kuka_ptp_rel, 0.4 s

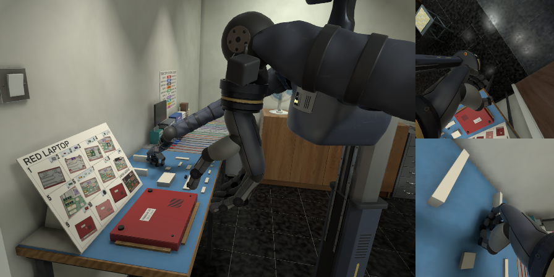R joints 49 46 -73 57 28 -51 61, 600 -500 2, -14 -24 -96, 87 -49 0, 5, tips 18 32 107, 19 59 108, 6 44 66, -10 41 59, -21 40 54. L joints 74 80 -62 118 92 -99 -157, 444 380 331, 62 -16 -77, 74 -21 64, 31, tips 15 -24 124, 21 -70 125, 4 -69 125, -12 -69 122, -28 -72 110. Torso joints 798. Base. Camera 484 724 522, -11 -95 -29, -99 10 4

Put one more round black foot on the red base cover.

R: PTP_REL {A1 1.09, A2 2.96, A3 0.14, A4 10.87, A5 -0.74, A6 -7.57, A7 2.37}
R: GRIP(0.0)
R: SET_middle({middle_x 0.0, middle_y 1.0, middle_z -2.4})
R: SET_ring({ring_x 0.1, ring_y 0.6, ring_z -1.0})
R: SET_little({little_x -0.6, little_y -0.1, little_z -2.4})
L: PTP_REL {A1 -0.09, A2 0.07, A3 -0.06, A4 -0.02, A5 -0.06, A6 0.15, A7 -0.09}
L: GRIP(30.8)
